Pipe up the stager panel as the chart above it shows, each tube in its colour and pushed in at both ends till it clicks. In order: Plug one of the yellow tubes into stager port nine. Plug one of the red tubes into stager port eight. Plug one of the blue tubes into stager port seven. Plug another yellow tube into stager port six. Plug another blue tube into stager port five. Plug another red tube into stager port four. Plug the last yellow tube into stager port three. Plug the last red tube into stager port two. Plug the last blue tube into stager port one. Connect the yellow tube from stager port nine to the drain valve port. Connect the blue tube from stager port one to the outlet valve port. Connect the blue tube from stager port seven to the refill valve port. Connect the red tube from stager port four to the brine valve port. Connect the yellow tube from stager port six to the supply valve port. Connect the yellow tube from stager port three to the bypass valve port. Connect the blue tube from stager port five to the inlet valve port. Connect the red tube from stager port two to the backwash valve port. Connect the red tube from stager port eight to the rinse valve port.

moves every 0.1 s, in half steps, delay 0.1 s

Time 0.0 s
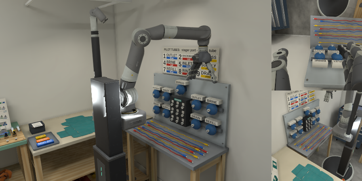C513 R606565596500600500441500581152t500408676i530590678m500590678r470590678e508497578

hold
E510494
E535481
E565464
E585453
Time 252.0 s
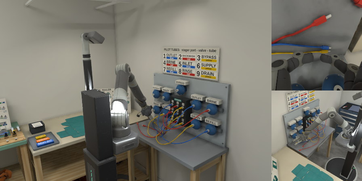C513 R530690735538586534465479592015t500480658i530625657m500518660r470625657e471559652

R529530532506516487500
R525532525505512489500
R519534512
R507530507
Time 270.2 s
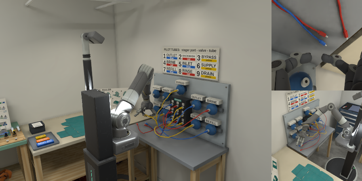C513 R522679734508595529409495540023t500476658i530622659m500522660r470625657e515558632

R496516507501494503500
R491534515502488504500
R486552522505484508500
R483562524504480509500
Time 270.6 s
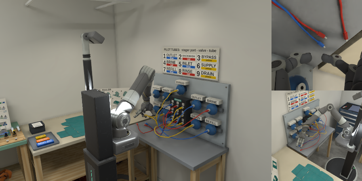C513 R520686737502595530406492533023t500476658i530622659m500522660r470625657e520563635

R487564520503482507500
R490558513504488505500
R494542506
R500528500
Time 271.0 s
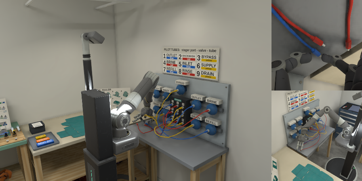C513 R517698741496595532404487524023t500476658i530622659m500522660r470625657e525573640

R504514500
R510504504
R516502505
R522502506
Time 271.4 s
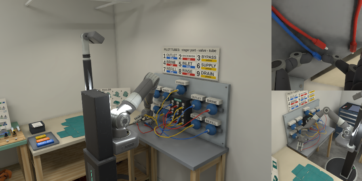C513 R519700741496595532404488524022t500476657i530622659m500522660r470625657e526575641

R524500508
R519498507t500499502
R506482501
R494464494498500499500t500499501
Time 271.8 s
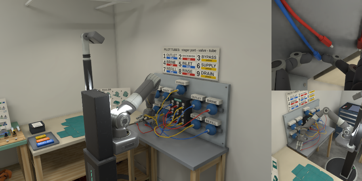C513 R523700743496595532404487524023t500476658i530622659m500522660r470625657e528577640

R490458489498500496500
R495464490496500495500
R498480492
hold
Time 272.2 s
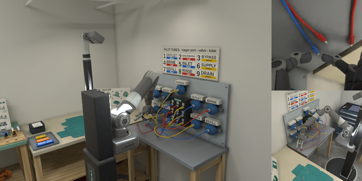C513 R522691741498595530403490524023t500475658i530622659m500522660r470625657e525571638

R500500500
hold
hold
hold
R504508493492498502500t500502499i500502498m500498499
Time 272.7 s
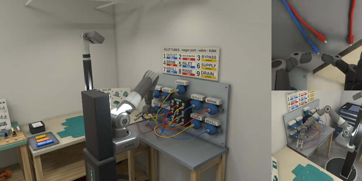C513 R522691740498595530403490524023t500475658i530622659m500522660r470625657e525570638

R508514486485498502500t500504498i500499500m500495498r500497502
R509516485482498503500t500502499i500502498m500498499r500499500
R509516485481498505500t500503499i500501499m500496499r500498502
R507526488486498503500t500500501i500505496m500501501r500502498
